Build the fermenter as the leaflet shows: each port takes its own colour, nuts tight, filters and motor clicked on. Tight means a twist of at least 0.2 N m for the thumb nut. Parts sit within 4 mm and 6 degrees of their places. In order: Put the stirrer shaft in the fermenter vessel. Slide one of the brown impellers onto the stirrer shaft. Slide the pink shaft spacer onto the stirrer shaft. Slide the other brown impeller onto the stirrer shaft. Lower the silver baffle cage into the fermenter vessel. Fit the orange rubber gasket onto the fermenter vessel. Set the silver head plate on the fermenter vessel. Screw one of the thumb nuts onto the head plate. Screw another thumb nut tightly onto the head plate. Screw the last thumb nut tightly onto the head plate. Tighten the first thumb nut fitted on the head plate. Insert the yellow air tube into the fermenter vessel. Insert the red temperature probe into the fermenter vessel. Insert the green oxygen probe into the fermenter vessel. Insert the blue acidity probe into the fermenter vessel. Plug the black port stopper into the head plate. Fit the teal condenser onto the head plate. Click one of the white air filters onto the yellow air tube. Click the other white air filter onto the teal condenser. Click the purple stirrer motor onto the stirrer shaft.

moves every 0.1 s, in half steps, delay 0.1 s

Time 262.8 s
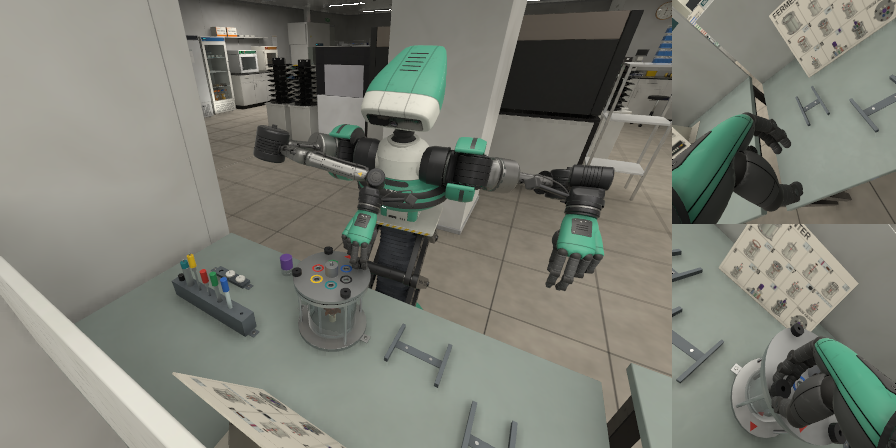C531 R519627414500600500455500411015t512530624i524559625m504561625r490541557l479541552e453562471 L621611381500600500545500589046t515484624i524423625m506423625r490460566l478461560e676594466

hold
R498500500500502500500
R498500500500508500500t508532487r500501499
R498498500500514500500
R498498500500518500500
R498500500500518500500
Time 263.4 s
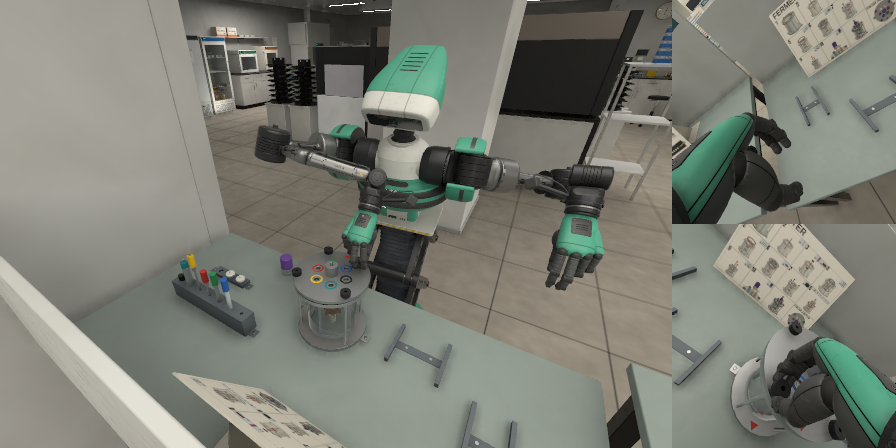C531 R519627414500600500451500413015t513530624i524559625m504561625r490542556l478542551e454562470 L621611381500600500545500589046t515484624i524423625m506423625r490460566l478461560e676594466

R498500502500518500500
R498498502500518500500e511494489
R498500500500518500500
R498500502500518500500
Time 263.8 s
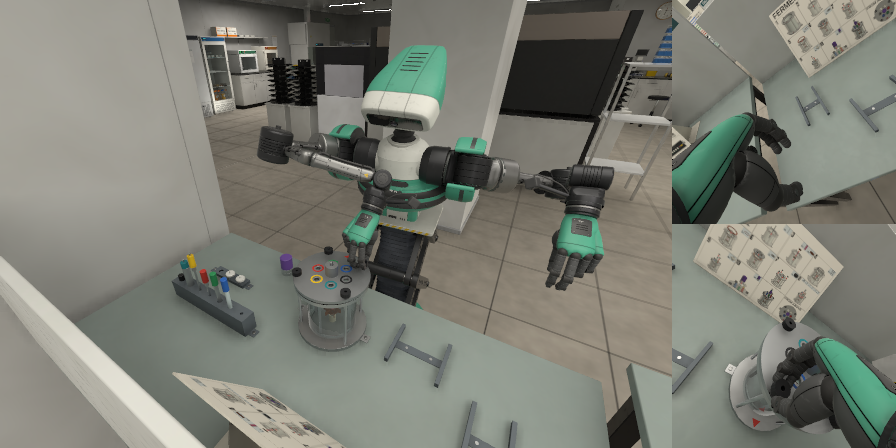C531 R519627414500600500440500420014t513530624i524559625m504561625r490543556l478542551e457562468 L621611381500600500545500589046t515484624i524423625m506423625r490460566l478461560e676594466

hold
R498500502500504500500
Rt508532486i496484493
hold
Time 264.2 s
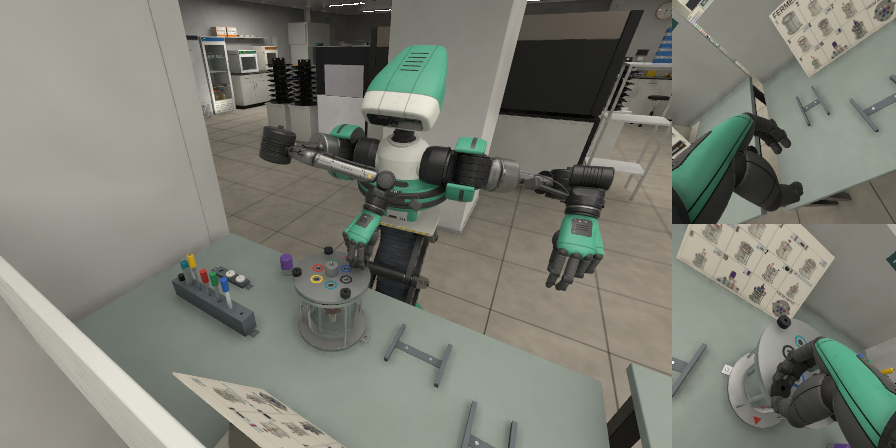C531 R519627414500600500434500425014t513530624i524559625m504561625r490543556l478542551e459562466 L621611381500600500545500589046t515484624i524423625m506423625r490460566l478461560e676594466

R498500502500502500500
R498500502500508500500
R498500502500514500500
R498500502500518500500
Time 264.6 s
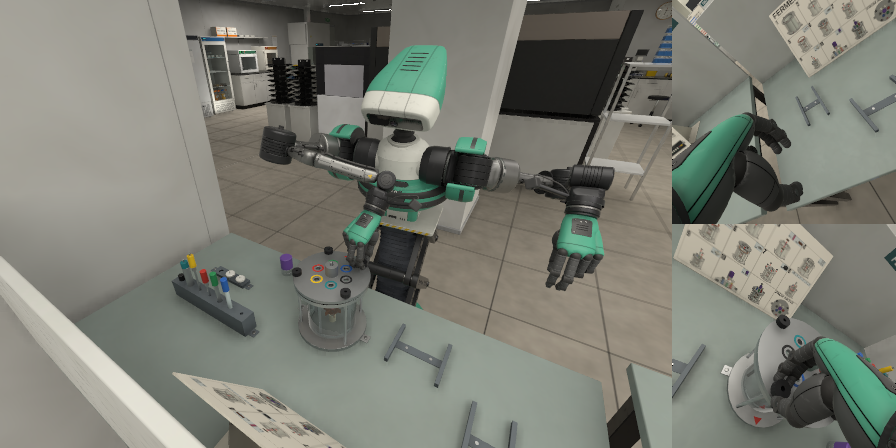C531 R519627414500600500432500427015t514530624i523560625m504560625r490543556l478542551e459562466 L621611381500600500545500589046t515484624i524423625m506423625r490460566l478461560e676594466

R498500502500518500500
R498500502502518500500
R498500502502518500500e511494491
R498500502500518500500
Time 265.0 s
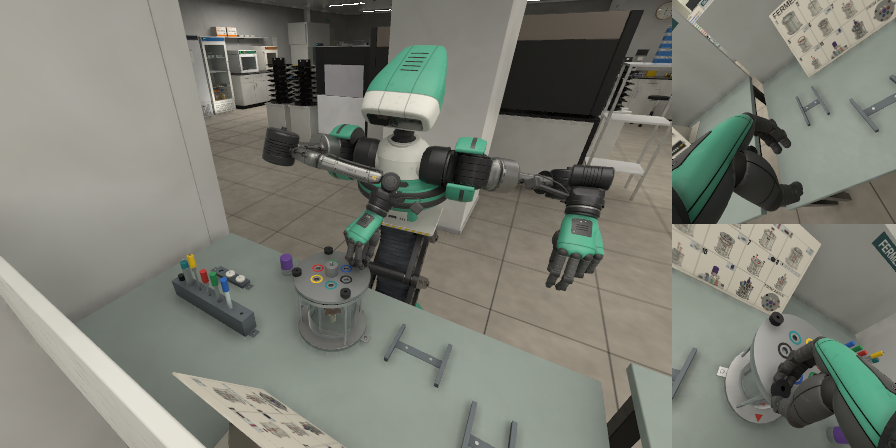C531 R519627414500600500423500436015t514530624i523559625m504560625r490543556l478542551e461562464 L621611381500600500545500589046t515484624i524423625m506423625r490460566l478461560e676594466

R498500502500518500500e517486494
hold
R498500502500504500500
hold
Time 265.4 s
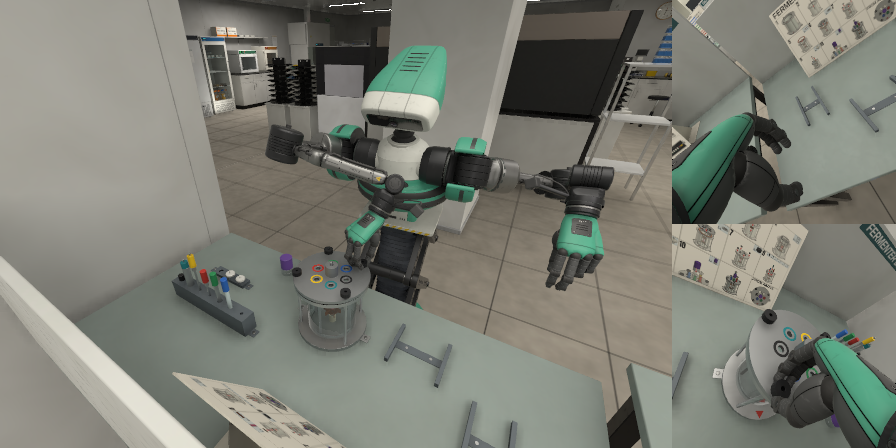C531 R519627414500600500417500445015t513530624i523559625m504560625r490543556l478542551e464560462 L621611381500600500545500589046t515484624i524423625m506423625r490460566l478461560e676594466

hold
R497500504500508500500e506492499
R497500504500516500500e515486496
R498500502500518500500e519484494
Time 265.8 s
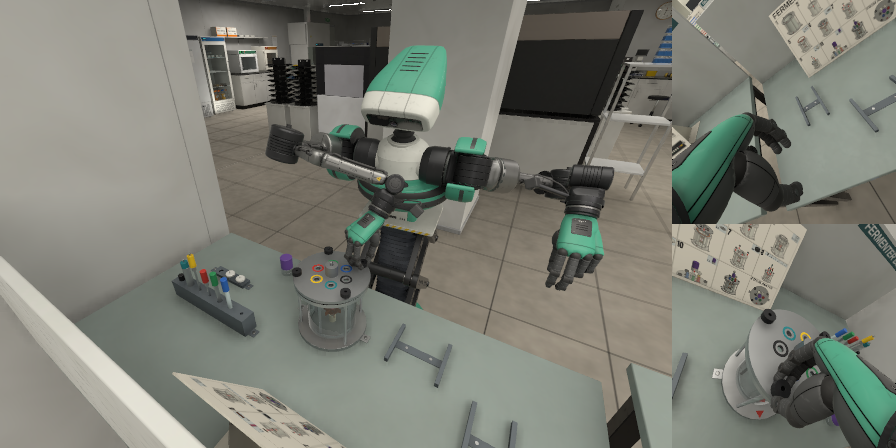C531 R519627414500600500415500447015t514530624i523560625m504560625r490543556l478542551e465559462 L621611381500600500545500589046t515484624i524423625m506423625r490460566l478461560e676594466

R498500502500518500500
R497500504502518500500e515492494
R497500504502518498500
R499500504500518500500
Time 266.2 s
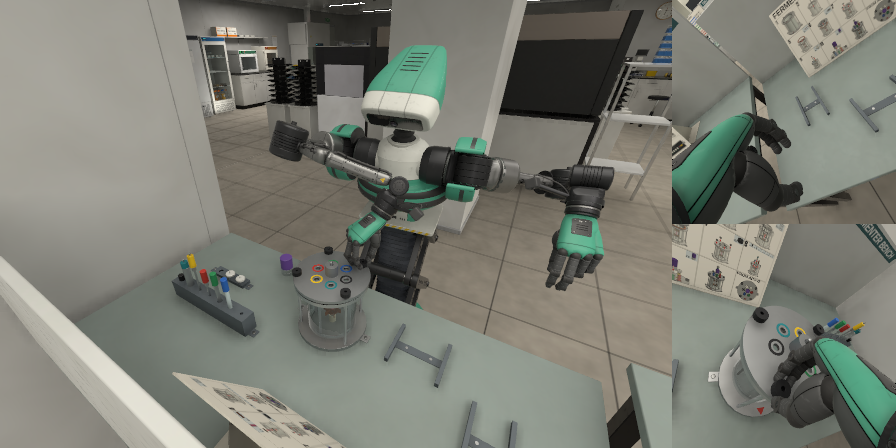C531 R519627414500600500409500458015t513530624i523559625m504560625r490543556l478542551e468557461 L621611381500600500545500589046t515484624i524423625m506423625r490460566l478461560e676594466

R499500504500518500500
R497500504500512500500t510532487i498483493m501483492
hold
hold
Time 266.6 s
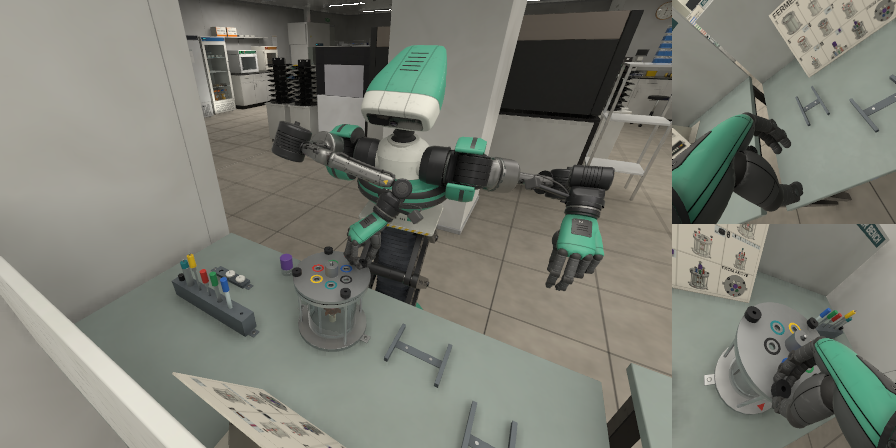C531 R519627413500600500405500468015t512530624i523559625m504561625r490543556l478542551e470557460 L621611381500600500545500589046t515484624i524423625m506423625r490460566l478461560e676594466

hold
R500500502500508500500
R500500502500516500500t510532486i495483493
R500500502502518498500e513494496
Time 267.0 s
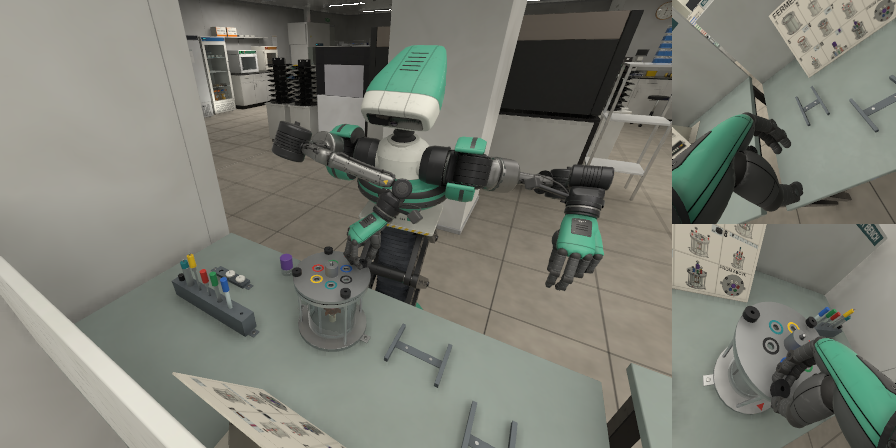C531 R518627414500600500405500470014t513530624i525558625m506561625r490543556l478542551e470557460 L621611381500600500545500589046t515484624i524423625m506423625r490460566l478461560e676594466

R500500502502518498500
R499500504500518500500e512490498
R499500504500518500500e518482498
R499500504500520500500
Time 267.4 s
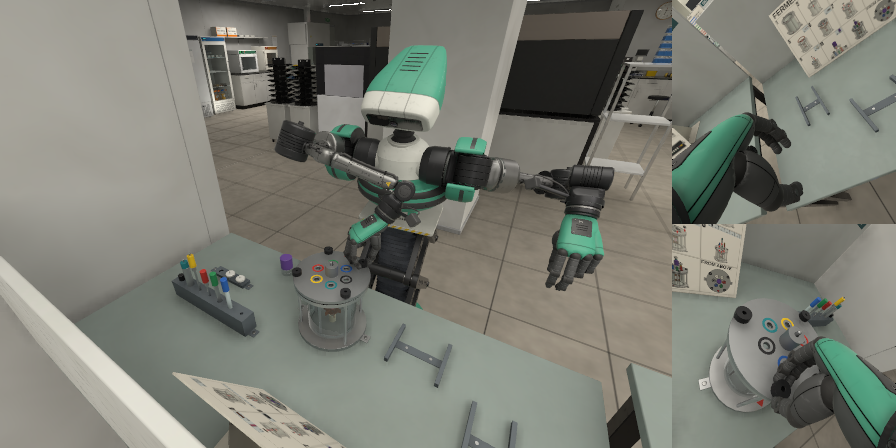C531 R518627414500600500402500483015t512530624i523559625m505561625r490543556l478542551e473556459 L621611381500600500545500589046t515484624i524423625m506423625r490460566l478461560e676594466

R499500504500518500500t512533486e514490498
R499500504500512498500
hold
hold
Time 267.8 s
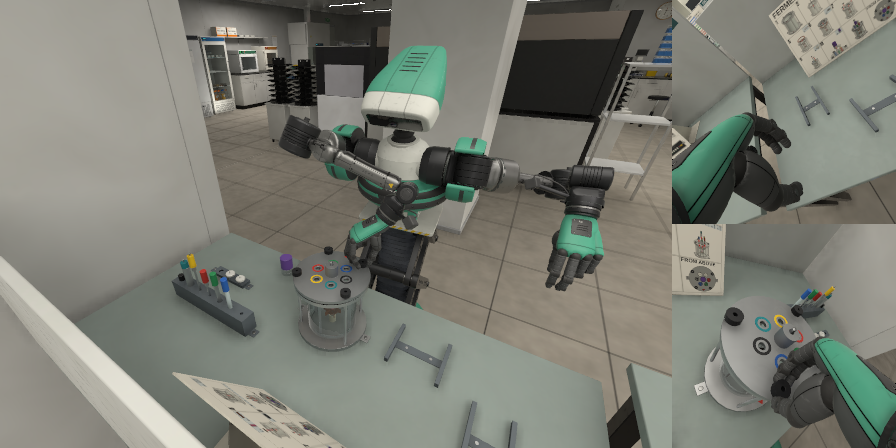C531 R518627414500600500400500494015t513530624i523559625m505561625r490543556l478542551e476554458 L621611381500600500545500589046t515484624i524423625m506423625r490460566l478461560e676594466

hold
R499500504500508500500
R499500504500516500500
R501500504502518500500e513496496
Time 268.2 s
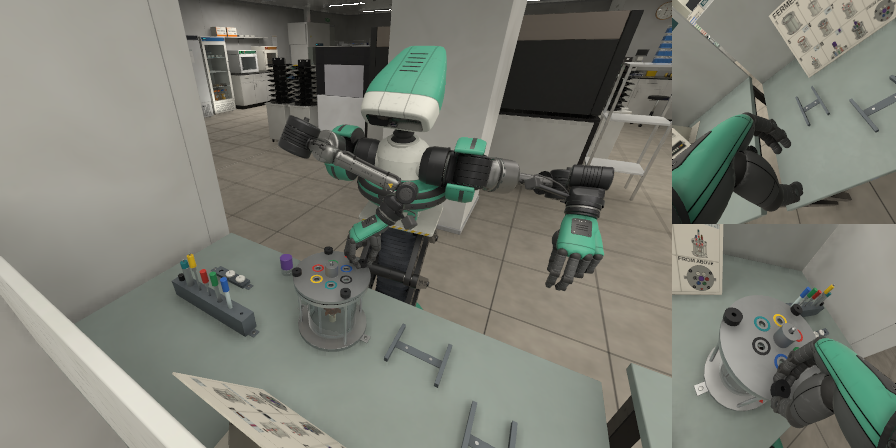C531 R518627414500600500400500496015t513530624i523559625m505561625r490543556l478542551e476554458 L621611381500600500545500589046t515484624i524423625m506423625r490460566l478461560e676594466

R501500504502518500500e516488498
R501500504500520500500e516486500
R501500504500520498500
R499500504500520498500e512490500
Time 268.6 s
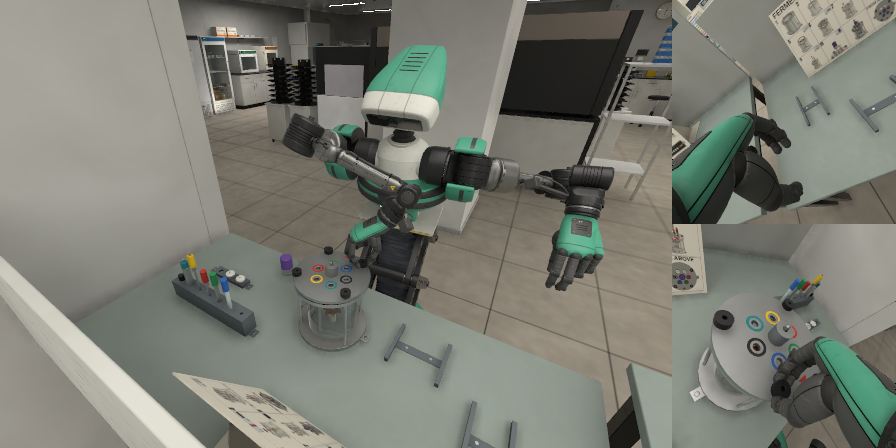C531 R518627414499600500400499509015t513530624i523559625m505561625r490543556l478542551e479552458 L621611381500600500545500589046t515484624i524423625m506423625r490460566l478461560e676594466

R501500506500518498500t513533486m500482491
R501500506500512500500e510490501
hold
hold
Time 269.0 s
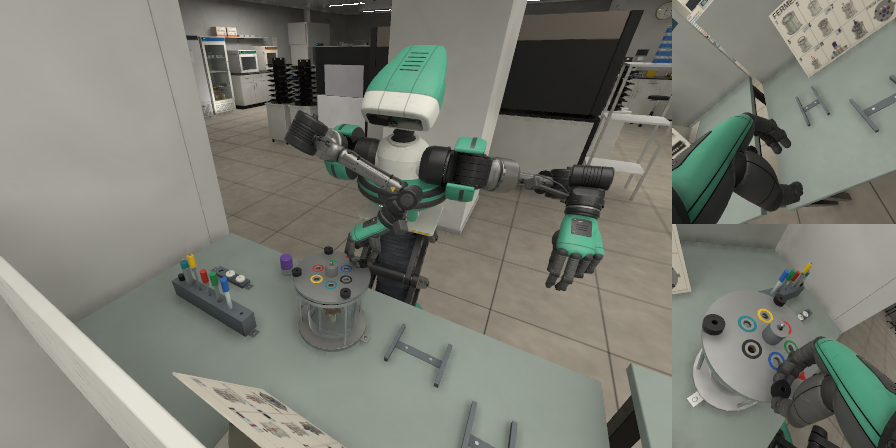C531 R518627414500600500402500520015t513530624i523559625m507561625r490543556l478542551e481551457 L621611381500600500545500589046t515484624i524423625m506423625r490460566l478461560e676594466

hold
R501500504500508498500
R501500504500516498500t514534485e510494499
R503500504500520500500
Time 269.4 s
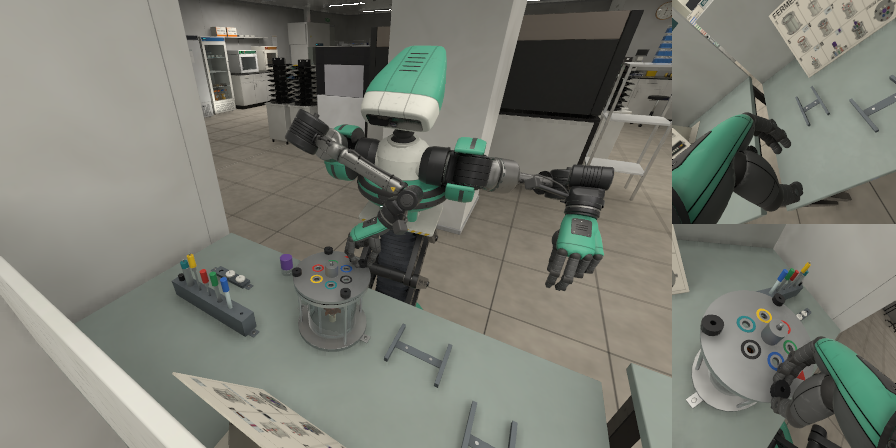C531 R518627414500600500402500522016t513529624i523559625m508561625r490543556l478542551e481551458 L621611381500600500545500589046t515484624i524423625m506423625r490460566l478461560e676594466

R503500504500520500500
R501500504500518498500
R501500504500520498500
R503500504500520500500t515534485
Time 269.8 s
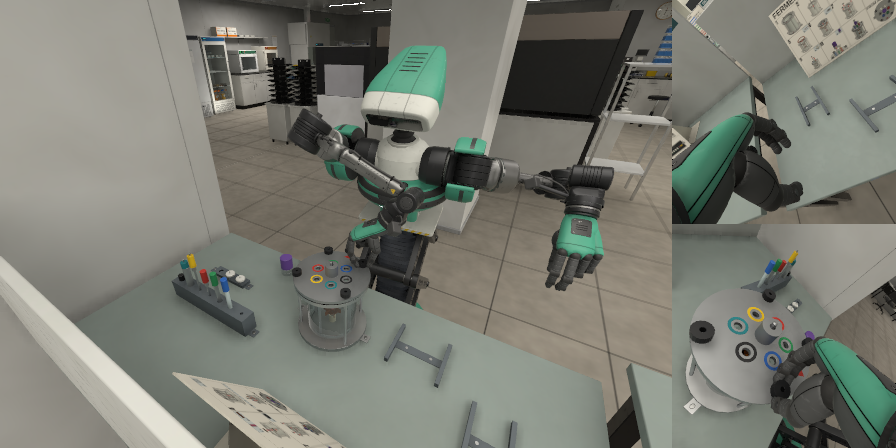C531 R518627414500600500406500534016t513529624i523559625m508561625r490543556l478542551e483550457 L621611381500600500545500589046t515484624i524423625m506423625r490460566l478461560e676594466

R503500504500518500500e499516492
R503500504500512498500
hold
Rt516534484
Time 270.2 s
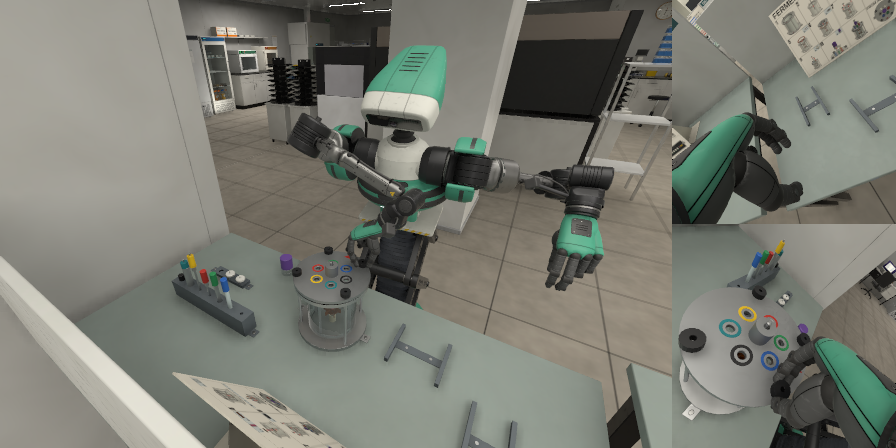C531 R518627414500600500410500544016t513529624i523559625m508561625r490543556l478542551e483552456 L621611381500600500545500589046t515484624i524423625m506423625r490460566l478461560e676594466

hold
Rt512526490i498487494m498486493
Rt504509498i499495498m499495498
Rt499500500i500501500m500501500
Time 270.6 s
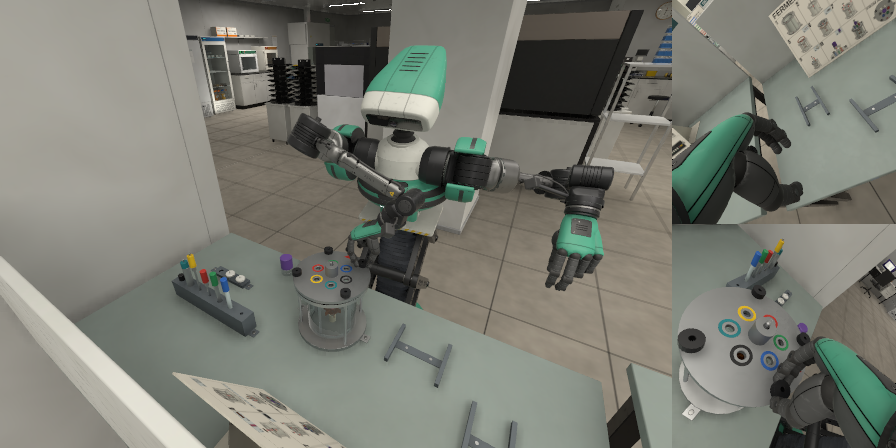C531 R518627414500600500410500544016t514529624i524559625m508561625r490543556l478542551e483552456 L621611381500600500545500589046t515484624i524423625m506423625r490460566l478461560e676594466

Rt499499500
Rt500498500i499502500m501501500
Rt500498500i499502500m500502500
Rt500496500i499505500m500506500r500499501l500499501
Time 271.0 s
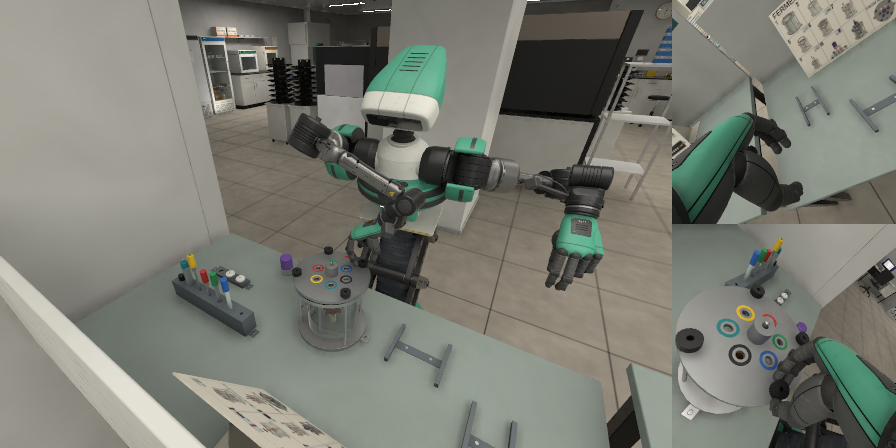C531 R518627414500600500411500545021t513527625i524562625m508563625r490543556l478542551e483553456 L621611381500600500545500589046t515484624i524423625m506423625r490460566l478461560e676594466

Rt501494500i499509500m499510500r500497503l500499504
Rt501496500i500509500m499510500r500498506l500499503
Rt501499500i500505500m498507500l501499506
Rt501501500i500501500r500500503l501499504
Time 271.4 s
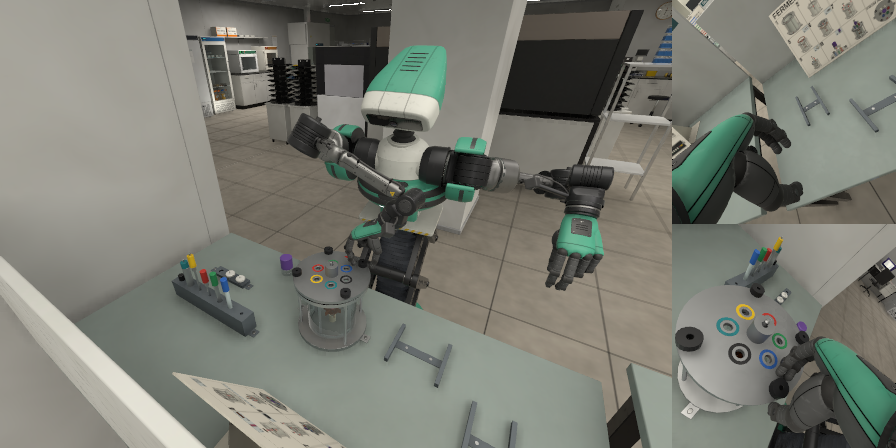C531 R519627414500600500411500545036t514522625i523571625m507573625r490540561l478540554e483553456 L621611381500600500545500589046t515484624i524423625m506423625r490460566l478461560e676594466

Ri500499500r500500502l501499504
Rm499500500r500500502l500500502
Rm500499500r500500502
Rm500498500r500500502l500500501
R500496500t500499500i501501500r500500502
R500476500e507480507
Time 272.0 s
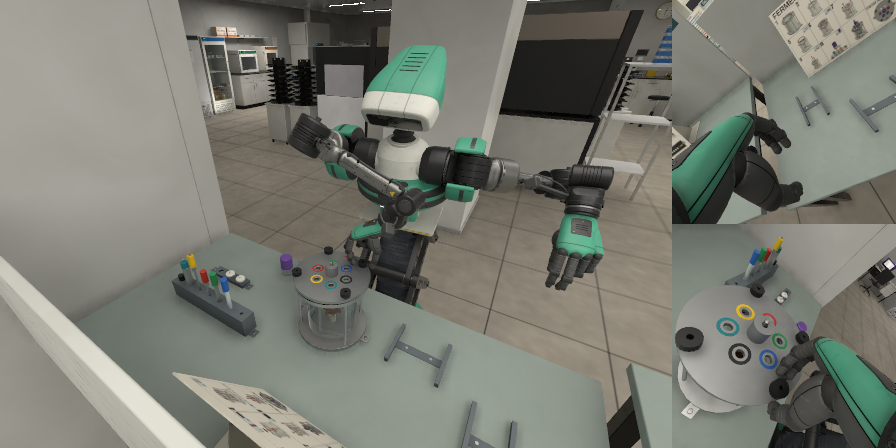C531 R519627414500600500411500545035t515523625i523571625m506574625r490540565l478539559e483553456 L621611381500600500545500589046t515484624i524423625m506423625r490460566l478461560e676594466

R498456500500496500500m501499500e510464515
R498458502500476500500i500501500e515446526
R497470504500452500500e508444533
R493472505500434502500e489454537
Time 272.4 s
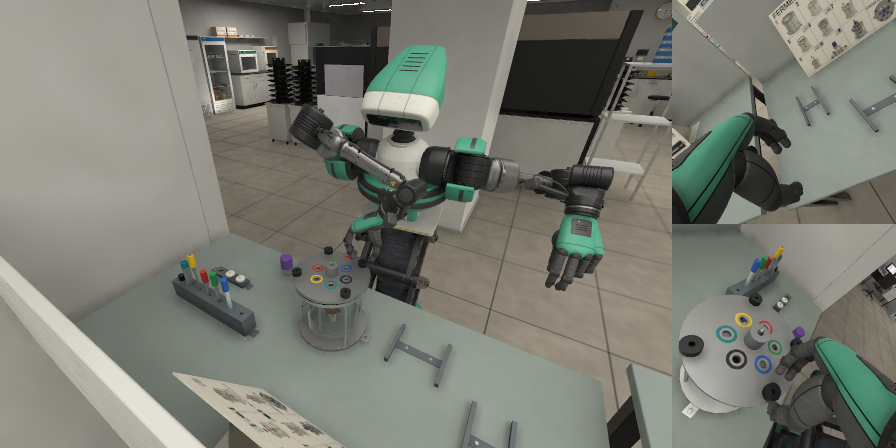C531 R518620414501600500408501539036t515522625i524572625m506572625r490540566l479539560e485546459 L621611381500600500545500589046t515484624i524423625m506423625r490460566l478461560e676594466

R489472507500428502500e467468538
R487472508500426500500
R487472508500426500500e440488543
R487476510500426502500
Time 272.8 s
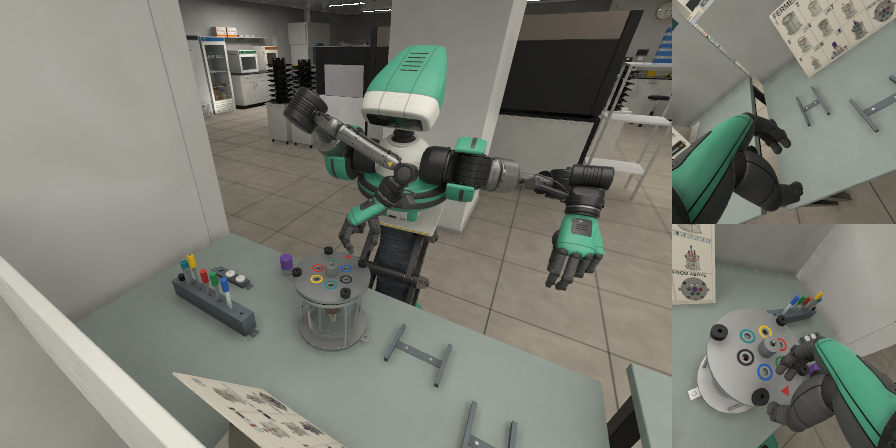C531 R516615415500600500401500489036t515522625i524573625m507572625r490540566l479539560e479538468 L621611381500600500545500589046t515484624i524423625m506423625r490460566l478461560e676594466

R485478510500426502500
R483480510500426500500
R483482510500426500500e429510563
R483484510500426502500e431518566
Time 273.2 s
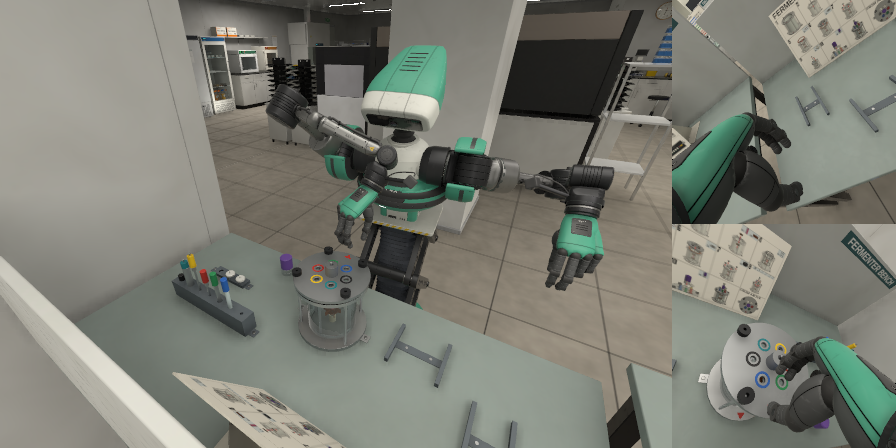C531 R513610417500600500421500438036t515522625i524573625m507572625r490540566l479539560e464538478 L621611381500600500545500589046t515484624i524423625m506423625r490460566l478461560e676594466

R483484510500426502500e431528568
R483488510500426500500e431540568
R483490510500426500500e437546568
R482492512500426500500e445552563
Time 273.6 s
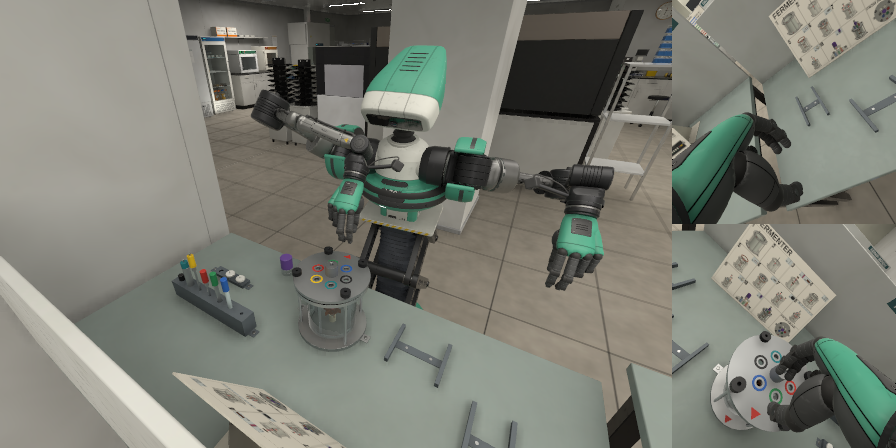C531 R510607419500600500465500406036t515522625i524573625m507572625r490540566l479539560e449543492 L621611381500600500545500589046t515484624i524423625m506423625r490460566l478461560e676594466

R483494510500426500500e452554558
R483494510500424500500e461554549
R483498510500424500500e471550539
R483500508500426500500
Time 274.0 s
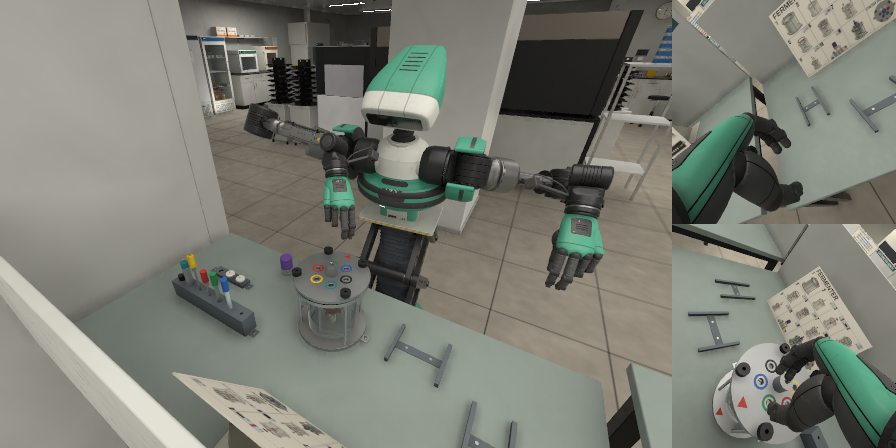C531 R506605421500600500520500402036t515522625i524573625m507572625r490540566l479539560e439554504 L621611381500600500545500589046t515484624i524423625m506423625r490460566l478461560e676594466

R483500508500426500500
R485502508502426500500
R485502508502424502500
R485504508500424502500
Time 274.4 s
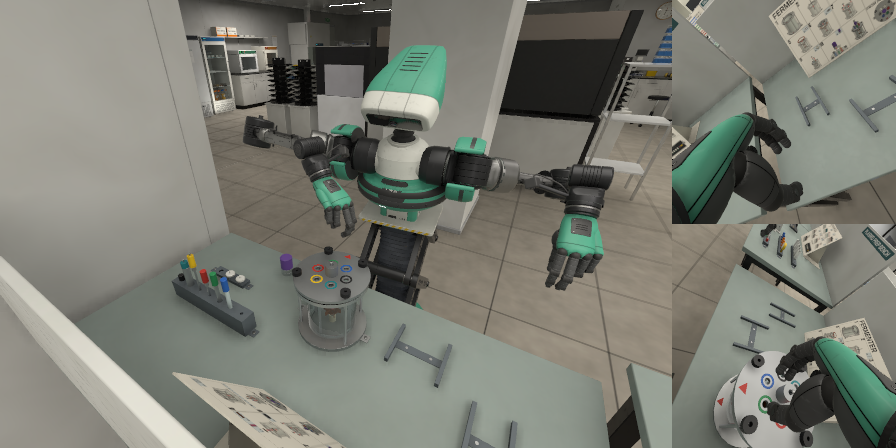C531 R503605423500600500568500426036t515522625i524573625m507572625r490540566l479539560e435563507 L621611381500600500545500589046t515484624i524423625m506423625r490460566l478461560e676594466

R487506506500424500500e504520466
R487508506502424500500e508512457
R487508506502424500500e510514451
R489508507500424500500e513514449
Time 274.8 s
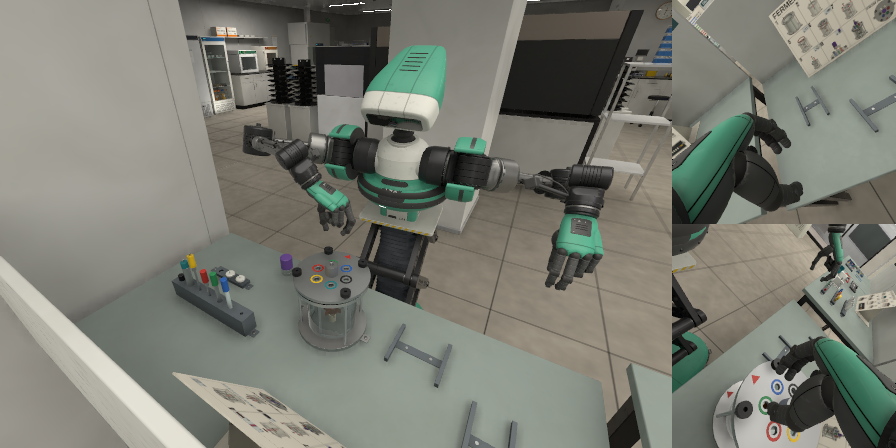C531 R500606425500600500596500473036t515522625i524573625m507572625r490540566l479539560e436568501 L621611381500600500545500589046t515484624i524423625m506423625r490460566l478461560e676594466

R491510507500426502500e517510446
R491510507502426502500e521504444
R491510505502424502500
R491514505500424502500e527500445
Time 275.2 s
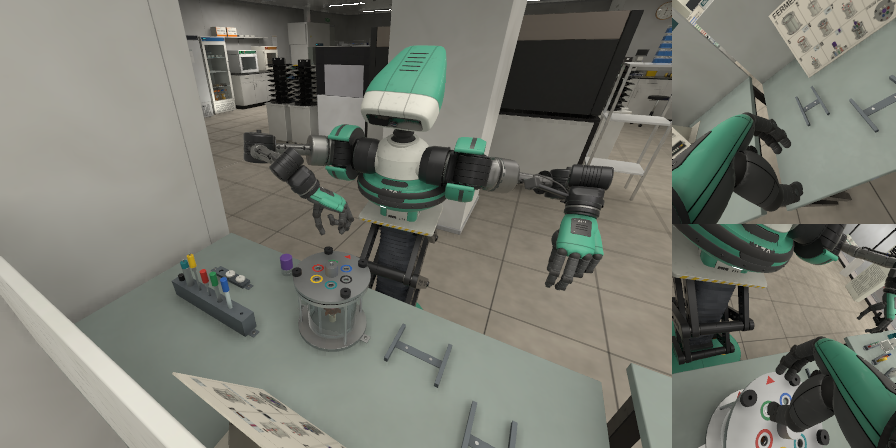C531 R498608426501600500596499528036t515522625i524573625m507572625r490540566l479539560e439570490 L621611381500600500545500589046t515484624i524423625m506423625r490460566l478461560e676594466

R493516505500426502500e529496449
R496514503500432502500e528496455
R498514502501442504500e525502461
R498518500501462504500e518502474
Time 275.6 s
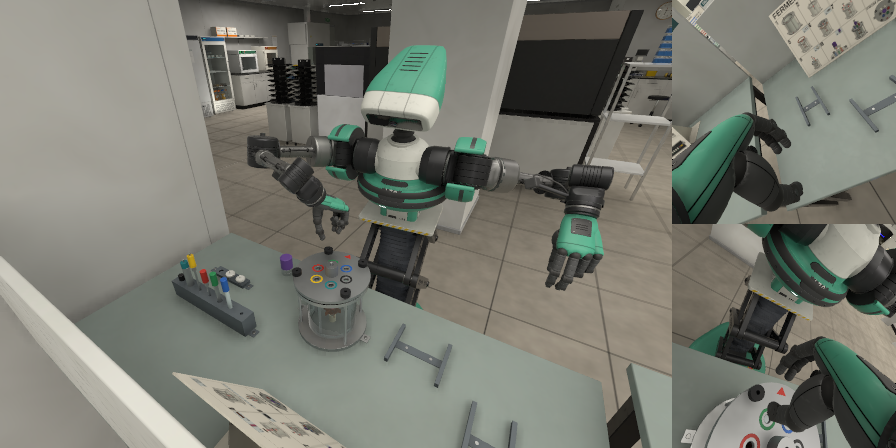C531 R496611427501600500568499573036t515522625i524573625m507572625r490540566l479539560e445570479 L621611381500600500545500589046t515484624i524423625m506423625r490460566l478461560e676594466

R500522500500478502500
R500514500
R500506502500498500500
hold
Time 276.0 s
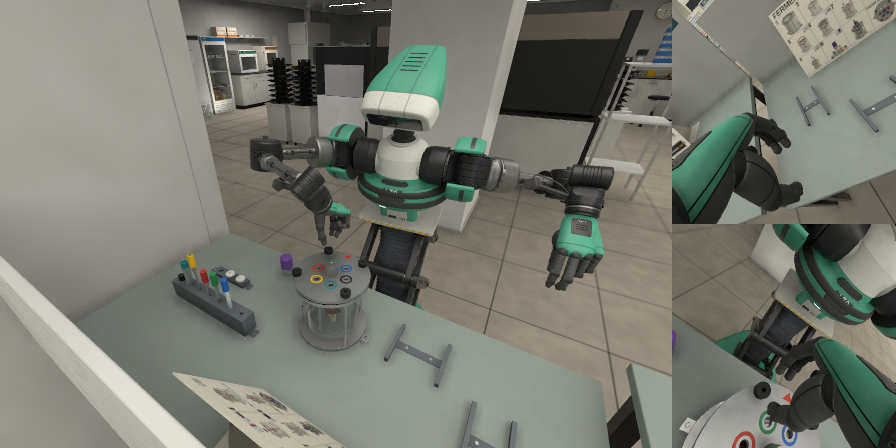C531 R496615427500600500553500585036t515522625i524573625m507572625r490540566l479539560e447571476 L621611381500600500545500589046t515484624i524423625m506423625r490460566l478461560e676594466

hold
R499514504t500502500i500497500m500498500
R499528508t501505499i499498500
R497538510t500502500i500498500
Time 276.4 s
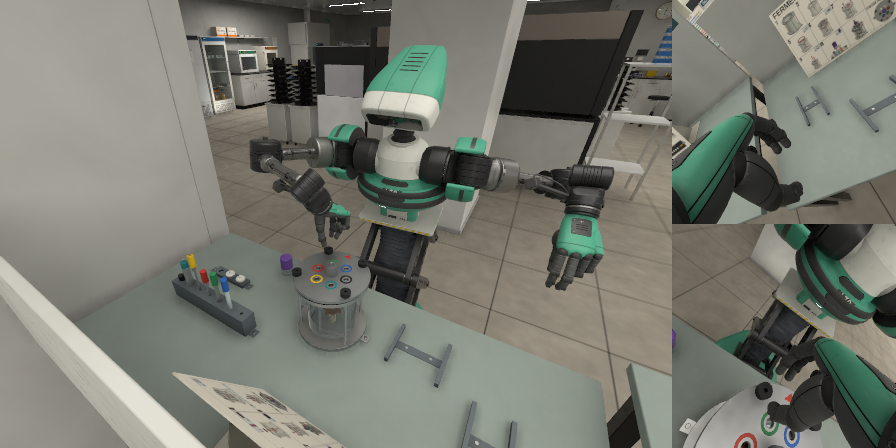C531 R496617428500600500553500585034t515523625i524571625m507571625r490540566l479539560e447572476 L621611381500600500545500589046t515484624i524423625m506423625r490460566l478461560e676594466

R497540508i500499500
R499536504
R504528499
R521516481e515502480
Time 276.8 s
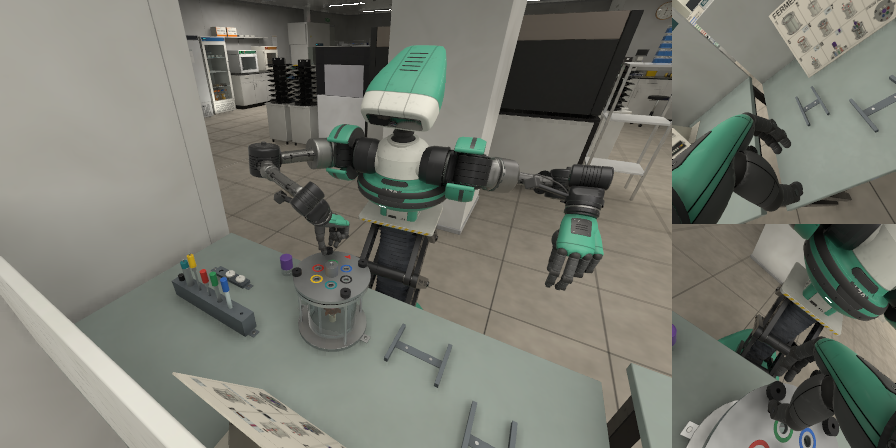C531 R496625429500600500553500585031t515524624i524570625m507570625r490540566l479539560e445576477 L621611381500600500545500589046t515484624i524423625m506423625r490460566l478461560e676594466

R536506470e527496465
R531500496
R510500532
R471498549
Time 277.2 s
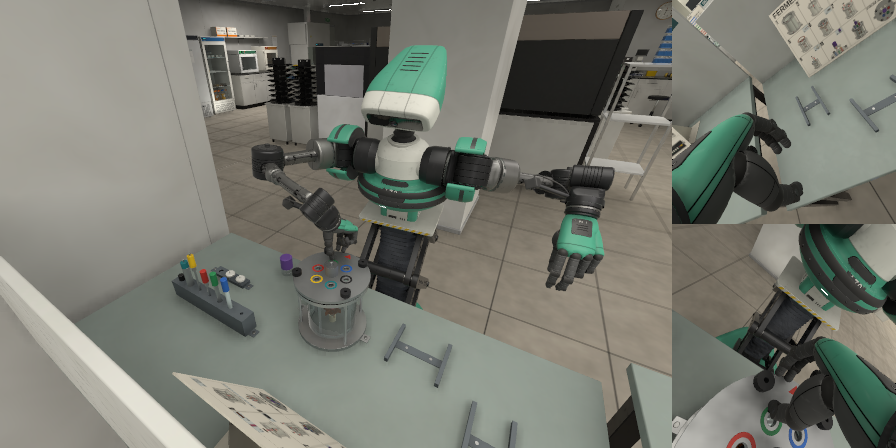C531 R501627427500600500553500585031t515524625i524570625m507570625r490540566l479539560e448576473 L621611381500600500545500589046t515484624i524423625m506423625r490460566l478461560e676594466

R444498543
R437500518t505502500e477498535
R450500493t510509500
R488498466
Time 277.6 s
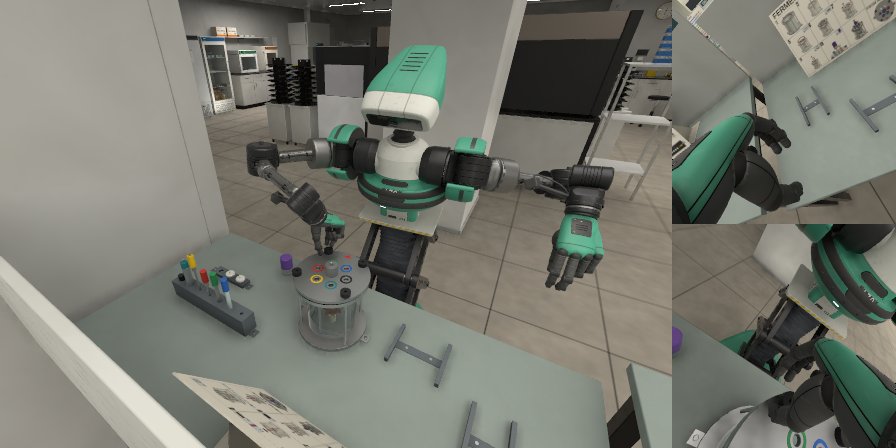C531 R491627433501600500553500585033t514522625i524570625m507570625r490540566l479539560e442577481 L621611381500600500545500589046t515484624i524423625m506423625r490460566l478461560e676594466

R527498451t501501500
R554500459
R563500478t499499500m499496499e529498461
R545500510m499497500e507494493
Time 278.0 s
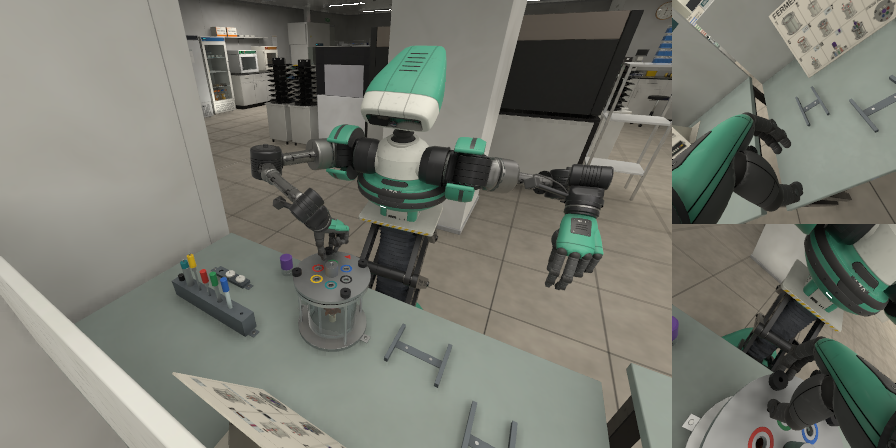C531 R497626425500600501553499585033t516524625i525573626m507571625r490540566l479539560e447577474 L621611381500600500545500589046t515484624i524423625m506423625r490460566l478461560e676594466

R513500538e483494524
R471500549e465496548
R444500545
R437498520
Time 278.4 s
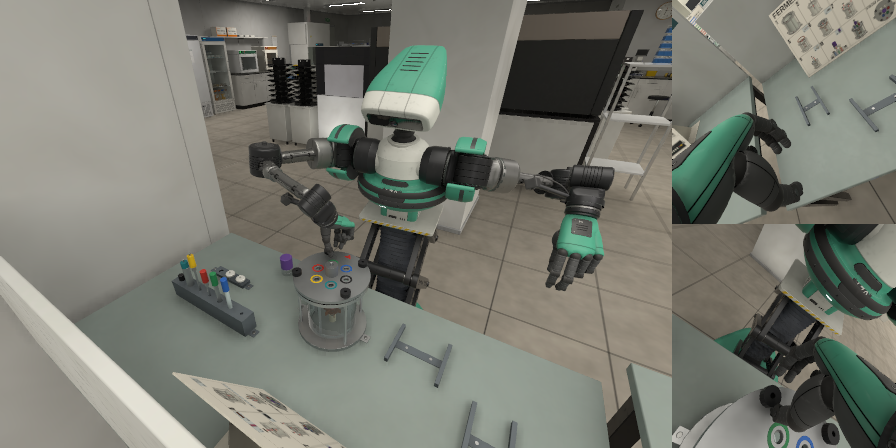C531 R498626432500600499553501585036t507519624i524570625m506569626r490540566l479539560e445576477 L621611381500600500545500589046t515484624i524423625m506423625r490460566l478461560e676594466

R450500493t510509500
R489500464
R527500449t501501500
R556498459t499500500
